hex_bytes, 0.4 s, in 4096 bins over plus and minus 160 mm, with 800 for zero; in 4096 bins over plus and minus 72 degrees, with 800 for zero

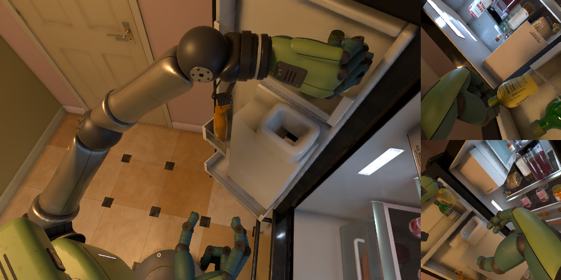R -3 406 83, 16 17 97, 99 -1 -16, 54, tips 15 12 125, 24 81 125, 6 81 125, -10 40 66, -21 39 60. L 206 231 286, 84 -5 53, -54 -7 84, 4, tips 15 -34 124, 15 -62 125, 7 -45 63, -10 -42 56, -22 -42 51. Camera 1901, -2 86 52, 100 2 0

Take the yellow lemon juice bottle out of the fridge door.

8008008008008008006FE8008008008008008008008008008008008008008008008807AB58C89E83B7F6FFF800800800800800800800800800800800800800800800
